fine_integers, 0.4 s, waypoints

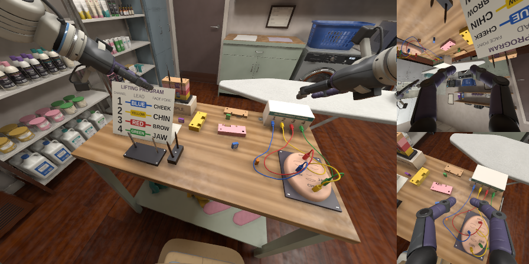R 488 -239 279, 69 15 -71, 22 -98 1, 27, tips 0 -22 146, 0 21 146. L 467 220 293, 53 -49 -69, 68 74 0, 27, tips 0 22 146, 0 -21 147. Base. Camera 112 12 460, 72 10 -69, 14 -99 0
48847,-23910,27907,-28112,-3180,-11701,2652,0,-2162,14570,0,2150,14648,46673,21951,29250,8612,22045,-3664,2698,0,2234,14623,0,-2124,14684,0,0,0

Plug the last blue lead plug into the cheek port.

47820,-23631,29088,-27871,-3498,-11750,2614,0,-2170,14568,0,2161,14643,46752,21969,29206,8601,22049,-3661,2695,0,2240,14620,0,-2132,14679,0,3,-1
